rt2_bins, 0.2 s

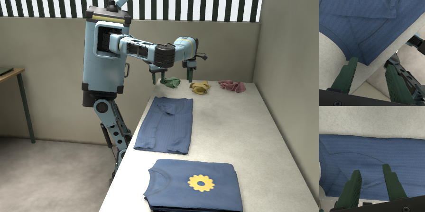R 445 -245 1015, 1 0 -100, -1 -100 0, 35. L 289 -62 943, 2 1 -100, -98 -20 -2, 47. Base. Camera 10 -1741 1540, 15 90 -41, 99 -17 0

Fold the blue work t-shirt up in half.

0 130 132 128 125 128 116 149 130 133 127 125 128 124 146 128 128 128
